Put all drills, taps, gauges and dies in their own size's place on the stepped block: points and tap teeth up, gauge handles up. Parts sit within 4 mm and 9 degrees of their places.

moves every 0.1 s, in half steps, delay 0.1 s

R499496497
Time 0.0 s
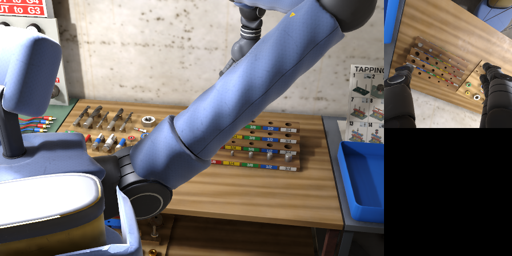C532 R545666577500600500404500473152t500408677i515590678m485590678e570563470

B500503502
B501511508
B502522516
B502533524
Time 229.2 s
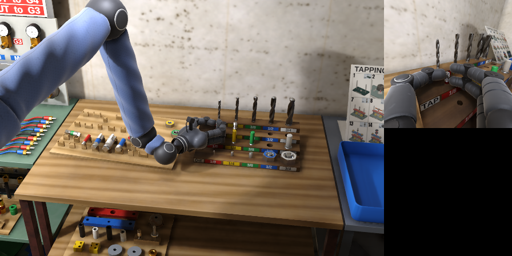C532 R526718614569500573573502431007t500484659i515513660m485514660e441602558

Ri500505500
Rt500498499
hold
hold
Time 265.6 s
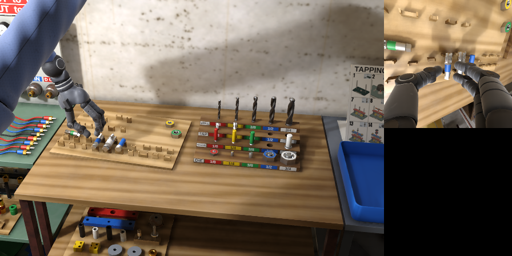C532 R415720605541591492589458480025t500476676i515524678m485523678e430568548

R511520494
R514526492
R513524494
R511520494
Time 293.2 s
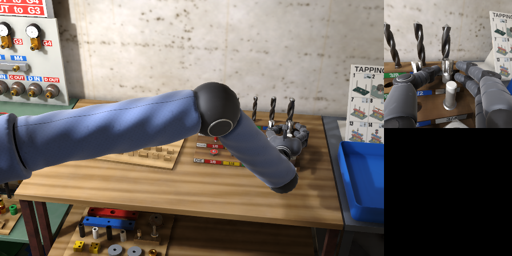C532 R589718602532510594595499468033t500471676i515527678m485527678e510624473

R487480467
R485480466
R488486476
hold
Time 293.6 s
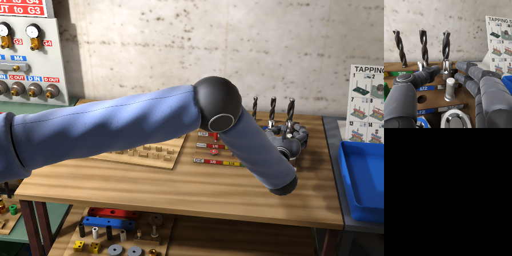C532 R587715595532510594595499468033t500472676i515527678m485527678e510618469

hold
hold
hold
R491480484t500491500i500508500m500509500
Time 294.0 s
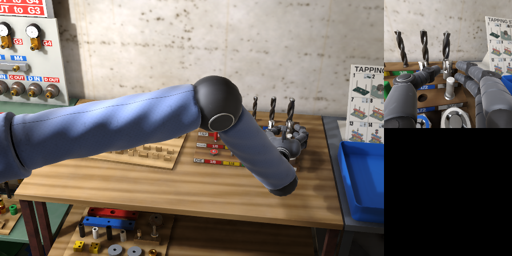C532 R587715595532510594595499468033t500472676i515527678m485527678e510618468

R484468470497500501500t500483500i500517500m500517500e502478477
R464466471492502503500t500483500i500517500m500517500e498454465
R441468480488502504500e490434477
R423474494483502506500e482424497
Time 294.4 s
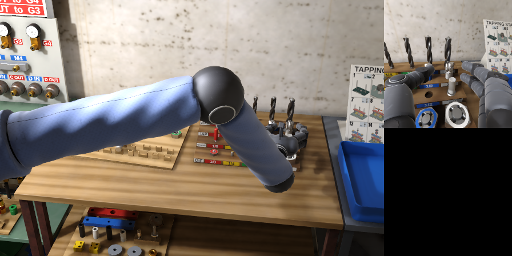C532 R582710590533514593594500467065t500455677i515543678m485543678e510610463

R414482507478500507500e474418511
R406488515476500508500e469418518
R399490517472502511500e464414522
R392488518472502513500e460416525
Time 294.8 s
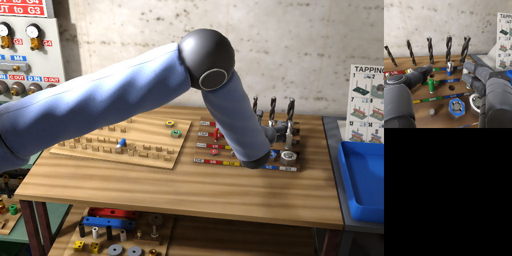C532 R564707591534530589594499465070t500453677i515545678m485545678e504590462

R388488519470502510500e458422527
R388488519470502510500e458432531
R388490519470502512500e457436535
R391490520470504512500e457444539
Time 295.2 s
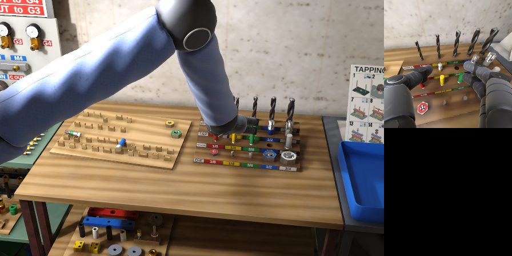C532 R540706595532550580593499463070t500453677i515545678m485545678e495571466

R391490520472504513500
R391490520472502513500
R390494520474502511500e475480537
R390496520474504511500e482492536
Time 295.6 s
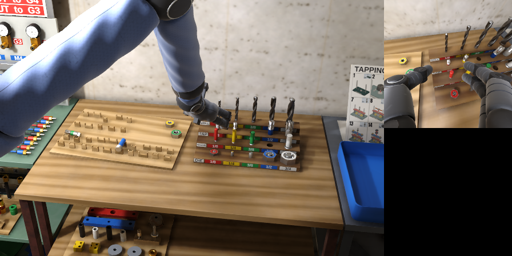C532 R517705599529568567592500460070t500453677i515545678m485545678e485558473

R392496518474504511500e478492547
R392496518474502511500
R390500520477502510500
R391502520477504510500
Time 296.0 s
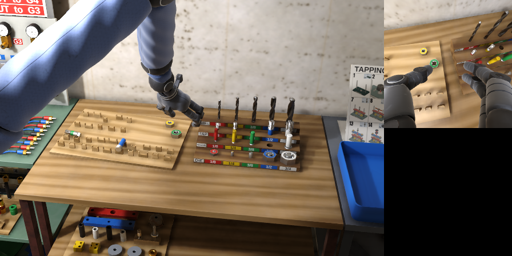C532 R494705603525581553591500458070t500453677i515545678m485546678e479554480

R391502520479504511500
R392502518479504509500
R393504517481504510500
R393504517481502510500
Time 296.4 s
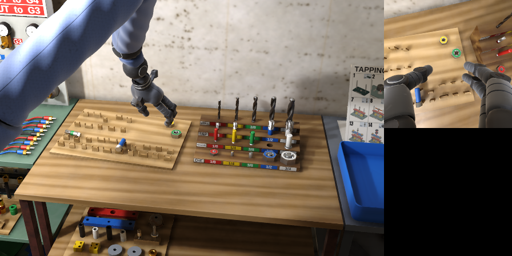C532 R470706608520590539589499455070t500453677i515545678m485546678e473554493

R393506517483502511500
R395506517484504509500
R395508517484504509500
R395510517484504509500
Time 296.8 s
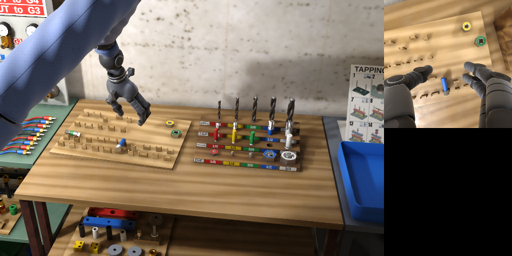C532 R447708612515595527588500452070t500453677i515545678m485546678e468558507

R395510515486502509500
R393510517486502509500
R394510515486504509500
R395512515486504509500
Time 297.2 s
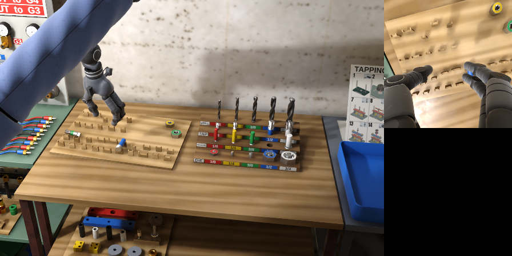C532 R424711616509598516587500450070t500453677i515545678m485546678e462565521

R393510517486504509500e473558569
R397512516488504508500e485578567
R407518513488502508500e490588565
R423524511491502507500e491584557
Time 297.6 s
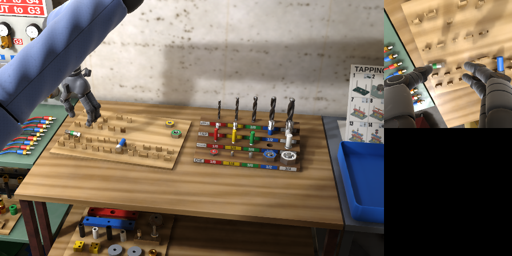C532 R401715620504600506585500448070t500453677i515545678m485546678e457576535

R450528507493502506500e491562541
R476526501
R492512499
hold
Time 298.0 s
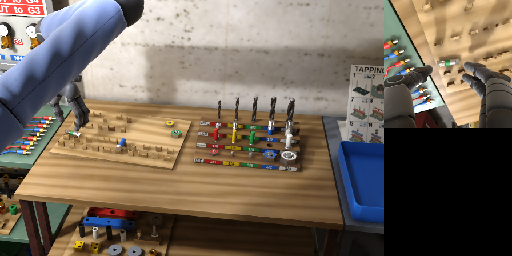C532 R392721622501600501585500447070t500453677i515545678m485546678e454587543

hold
hold
hold
hold
R502496494
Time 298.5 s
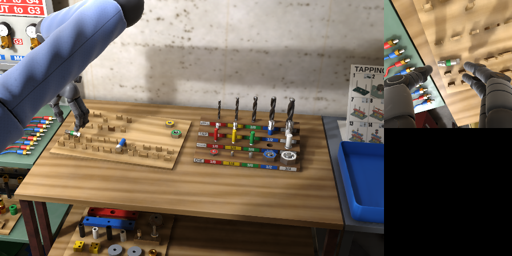C532 R392721622500600501585500447070t500453677i515545678m485546678e454588544

R503496493
hold
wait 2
Rm500491501
Rm500485498
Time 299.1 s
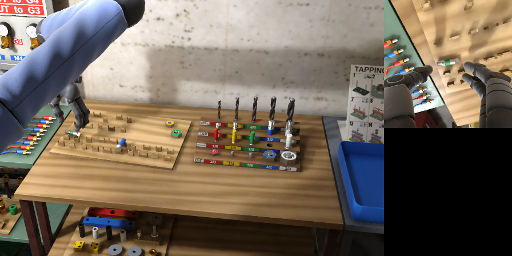C532 R392721621500600501585500447070t500453677i515545678m485546678e455588543

Rm500485498
Rm500486497
Rm500486496
Rm500486496
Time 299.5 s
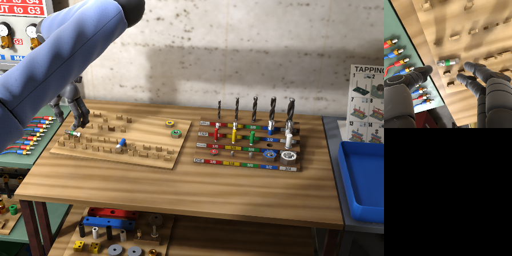C532 R392721621500600501585500447062t500453677i515545678m485529676e455588543

Rm500486495
Rm500487495
Rm500487494
Rm500487493
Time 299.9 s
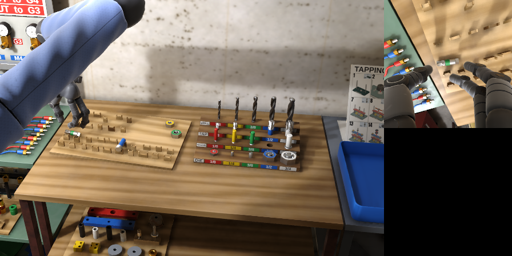C532 R392721621500600501585500447053t500453677i515545678m485512671e455588543

Rm500488493
Rm500488493
Rm500491496
Rm500489492
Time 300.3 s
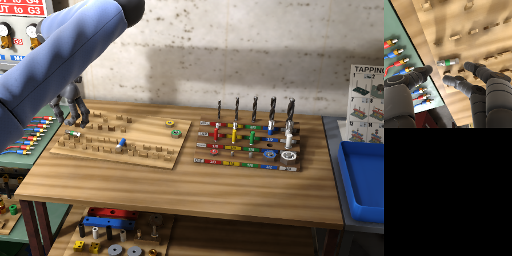C532 R392721621500600501585500447046t500453677i515545678m485497662e455588543

Rm500491493
hold
hold
hold
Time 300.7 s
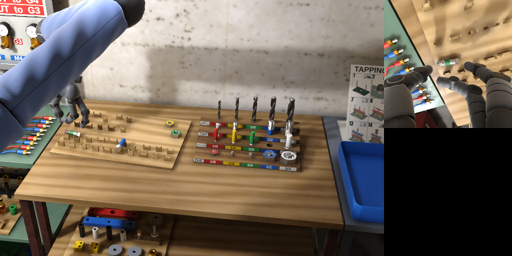C532 R392721621500600501585500447040t500453677i515545678m485486655e455588543

hold
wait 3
R499510497
R500524496
R500534496
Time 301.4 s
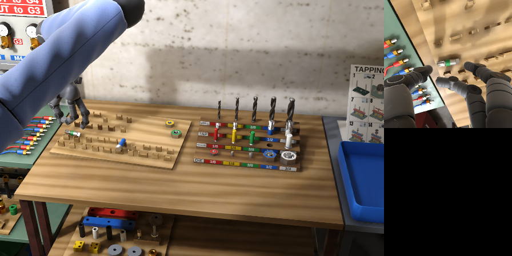C532 R392723621501600501585500447040t500453677i515545678m485485654e455588544

R500534496
R500528496
R499518497
hold
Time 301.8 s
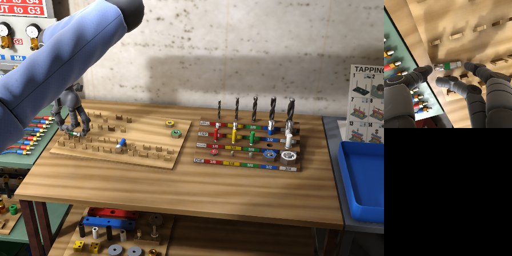C532 R392730621501600501585500447040t500453677i515545678m485485654e454592546

R499498497
hold
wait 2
Rt500510500i500492500
Rt500505503i500496502
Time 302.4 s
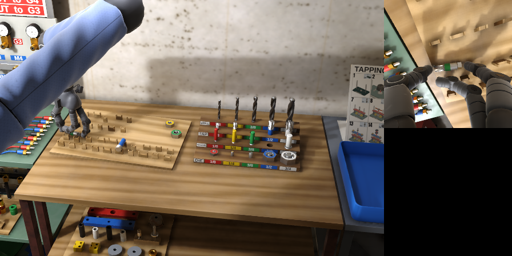C532 R392731621501600501585500447040t500453677i515545678m485485654e454593546

Rt500504503i500496502
Rt500504503i500496502
Rt500505502
Rt500507501i500496501
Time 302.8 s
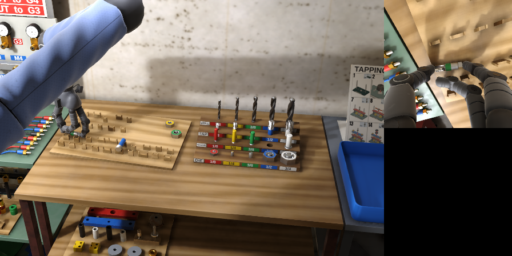C532 R392731621501600501585500447032t500459680i515542680m485485654e454593546

Ri500496502
Ri500495501
Ri500494501
Ri500494500
hold
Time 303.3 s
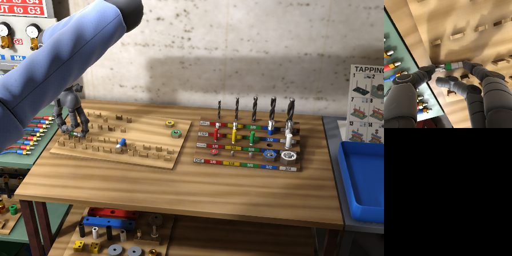C532 R392731621501600501585500447031t500460681i515542682m485485654e454592546

hold
R501486496
R501470496
R508448495499504502500
R520436488500508500500
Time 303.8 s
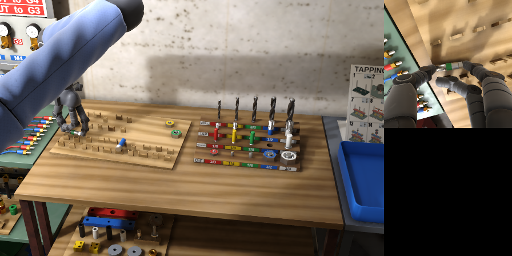C532 R392728621501600501585500447031t500461681i515543682m485485654e454591545

R540446479500518500500i500493500e519466469
R565464471500528500500e509442461
R581478469498536499500e499426457
R591484464498542499500i500494500e498428456
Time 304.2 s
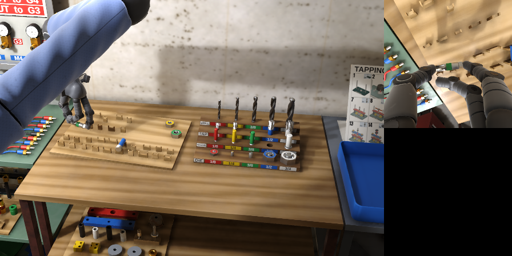C532 R400718618500600501577501436031t500461681i515543683m485485654e459582537

R596486462501544498500e519454451
R597488460501542498500e538484450
R596490462500542500500e544496453
R596492462500542500500
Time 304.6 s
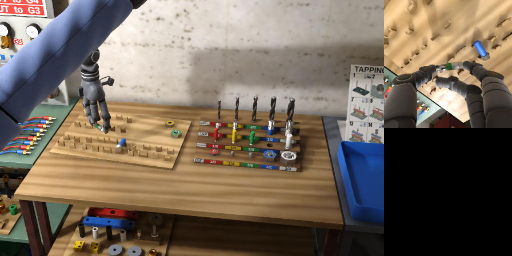C532 R421716610501600501554501416031t500461681i515543683m485485654e463570525

R594492461499544497500
R592492461499544497500
R594494461501542498500
R595496464500542500500
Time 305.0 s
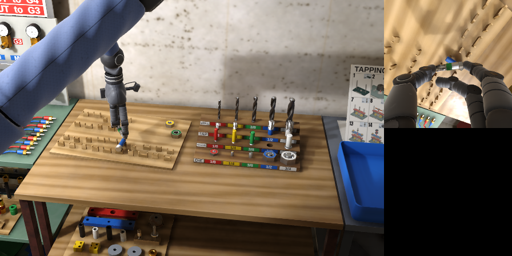C532 R442715602501600501523501403031t500461681i515543683m485485654e472568513

R598496463500544500500
R596498462499542497500
R593500463499542497500
R591500464501542498500
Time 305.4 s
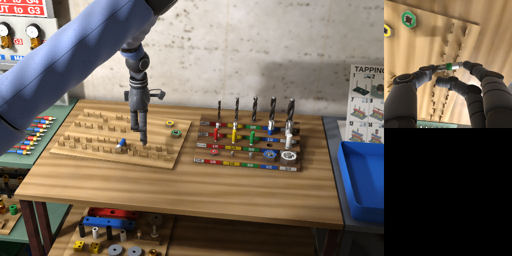C532 R462715594501600501491501400031t500461681i515543683m485485654e478566502

R579510468501536498500
R562524472501528498500
R539532483500518500500
R516532493
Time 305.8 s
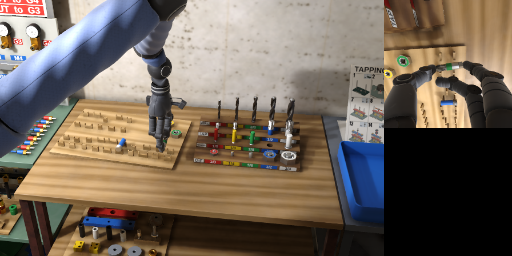C532 R480719587501600501465501406031t500461681i515543683m485485654e482567495

R501520498
R496506499
hold
R499496497501500498500
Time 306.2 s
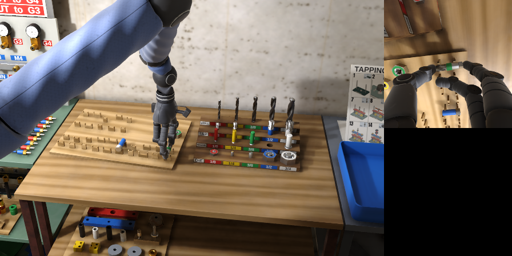C532 R482724587501600500462501407031t500461681i515543683m485485654e484570496

hold
hold
R499496497
hold
hold
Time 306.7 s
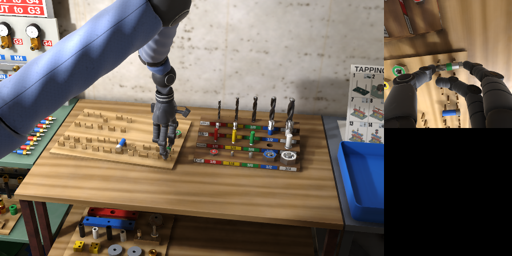C532 R482724587502600501462501407031t500461681i515543683m485485654e483570496

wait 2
R500498500497502501500
R501502503496502500500
R500506504496502500500
R499506502497502501500
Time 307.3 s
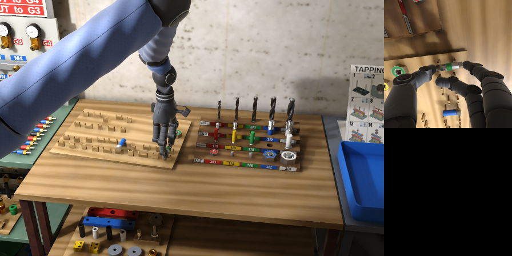C532 R482724587501600499461499408031t500461681i515543683m485485654e483571498

R498506499
R499504497
R499502497
hold
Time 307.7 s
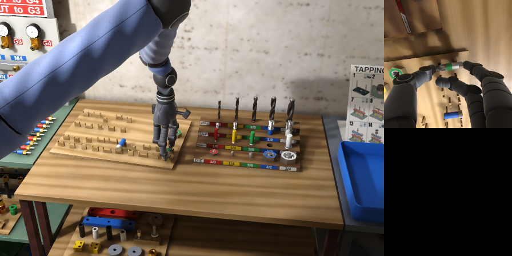C532 R482727588501600497460498408031t500461681i515543683m485485654e483573500

hold
Rt500491499i500504498
Rt500489500
Rt500488500
Rt500493498i500504498
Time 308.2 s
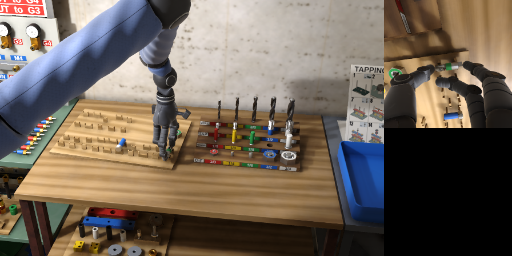C532 R482727588501600497460498408038t500454681i515545682m485485654e483573500

Rt500496497i500504498
hold
Rt500502498i500500499
Rt500504499i500498499
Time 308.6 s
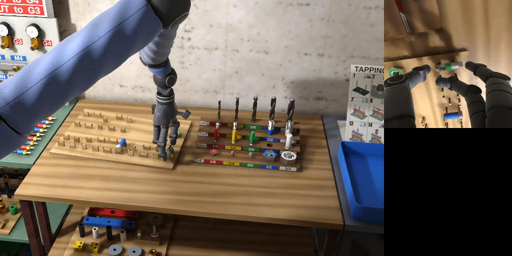C532 R482727588501600498460498408048t500447678i515550680m485485654e483573500

Rt500504499
Ri500498499
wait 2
R499484497
R499470497
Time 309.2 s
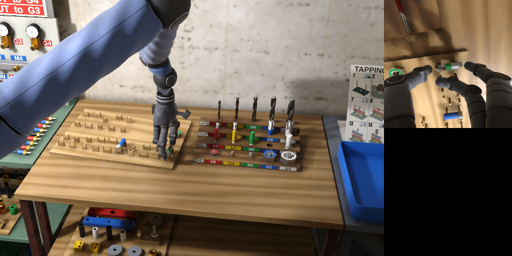C532 R482727588501600498460498408042t500452677i515547678m485485654e483573500

R499456497
R499454497
R501458498
R501470498
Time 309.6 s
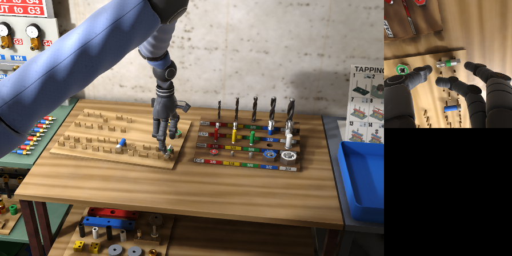C532 R482719588501600498460498408042t500452677i515547678m485485654e482568497

R501484498
hold
R499496497
hold
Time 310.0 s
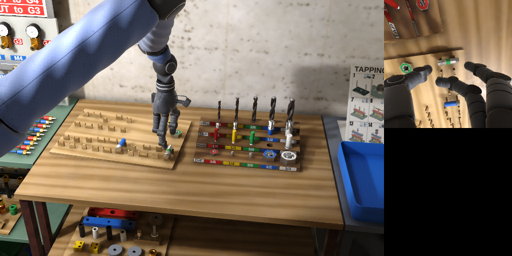C532 R482716588501600498460498408042t500452677i515547678m485485654e481566496

hold
hold
R498498499500486500500t500508500i500491500m500537524
R497500501501468503500t500512500i500488500
R496500500503450503500t500512499i500488499m500530517
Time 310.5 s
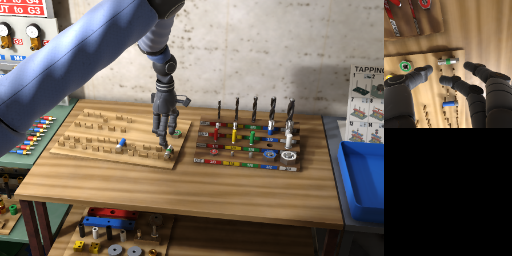C532 R482716588500600498467498405044t500456677i515542678m485502669e481566496

R496500500502438505500t500513499i500487499
R496500500498430506500t500513500i500488500
R497502503494428504500t500511500i500489500
R494506504489428502500t500502499i500499499m500498499
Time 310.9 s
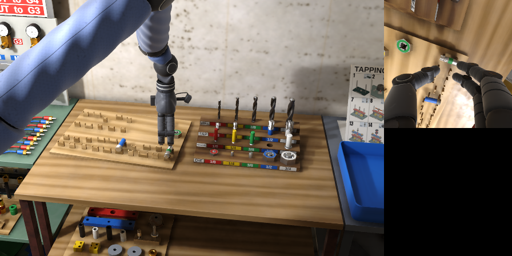C532 R481716589498600496514497401030t500472677i515527678m485521678e477563499

R495506502485432499500t500503500i500498500m500501500e456506569
R494506504482436495500t500503500i500498500m500498500e473526565
R493504502482440491500t500509498i500493499m500495499e488542558
R495504502481446488500t500501500i500498500m500501500
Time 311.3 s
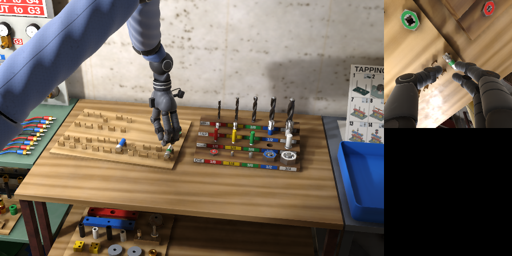C532 R480718590505599485560485421023t500477676i515524678m485520678e469562511

R494504500482454486500e452514569
R494502500485460483500i500501501
R494502500488464482500
R494502498489466483500
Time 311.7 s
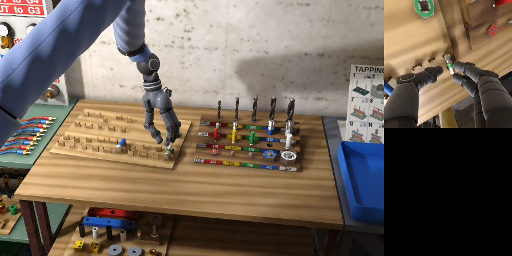C532 R479719590521595477580469448022t500477676i515522678m485521678e460564523

R495502496491468484500
R496502499491470484500
R494504498493470484500
R494502498495474485500
